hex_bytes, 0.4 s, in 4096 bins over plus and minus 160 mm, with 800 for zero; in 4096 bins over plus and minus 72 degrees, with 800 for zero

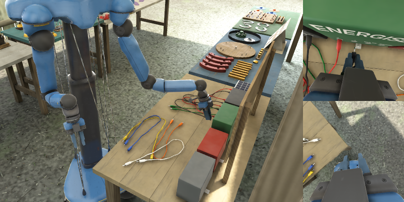R -332 937 953, 20 91 -35, -87 0 -50, 30. L 397 1010 1294, 33 92 -20, -54 1 -84, 12. Base. Camera 1079, 2 57 82, 100 -4 0

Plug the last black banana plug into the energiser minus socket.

800800800800800800AE58287F084C8107FD7D3FF8800800800
